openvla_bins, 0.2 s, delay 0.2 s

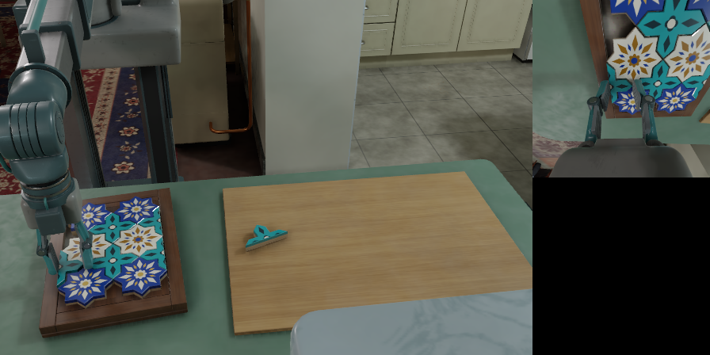R -297 124 830, 1 81 59, 97 -14 18, 37. Camera 637, 0 -81 -59

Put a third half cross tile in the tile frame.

128 128 128 128 128 128 139
